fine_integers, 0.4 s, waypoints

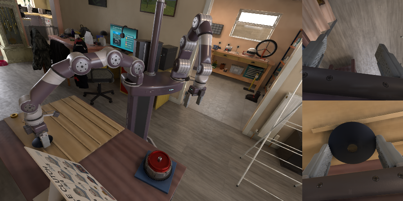R 169 -708 42, 0 0 -100, 88 47 0, 85. L 333 107 239, 0 0 -100, 0 100 0, 94. Base. Camera 841 -518 665, -73 46 -51, 45 88 15
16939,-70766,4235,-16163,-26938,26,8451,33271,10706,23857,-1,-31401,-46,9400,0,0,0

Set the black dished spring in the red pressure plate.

19772,-66793,9956,-16148,-26936,45,7454,33300,10774,23839,-1,-31408,-18,9400,-29,-22,-2
